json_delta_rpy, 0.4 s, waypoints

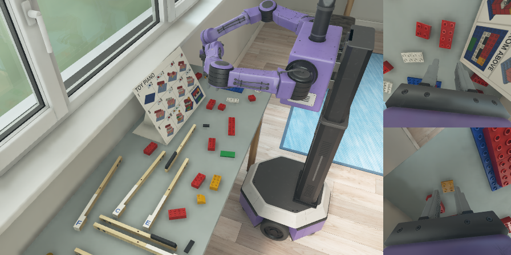R 590 -167 781, 0 0 -100, -94 34 0, 33. L 487 21 811, 0 0 -100, 100 2 0, 38. Base. Camera 12 1337 1763, 31 -68 -66, -91 -41 -1

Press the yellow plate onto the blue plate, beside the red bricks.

{"right": {"position": {"x": -1.4, "y": 1.0, "z": -33.1}}, "left": {"position": {"x": 0.1, "y": -0.1, "z": 0.0}}, "base": {"forward": -0.2, "left": 0.0, "turn_left": 0.0}}
